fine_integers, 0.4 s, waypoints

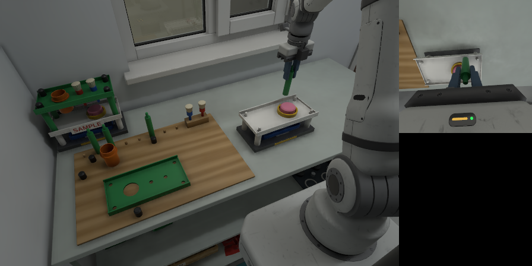R 537 -208 205, -1 0 -100, 2 -100 0, 21. Base. Camera -70 375 674, 68 -25 -69, -38 -92 -5
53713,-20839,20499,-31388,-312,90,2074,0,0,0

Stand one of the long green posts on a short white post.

52491,-25342,19235,-31444,186,135,1066,-10,0,0
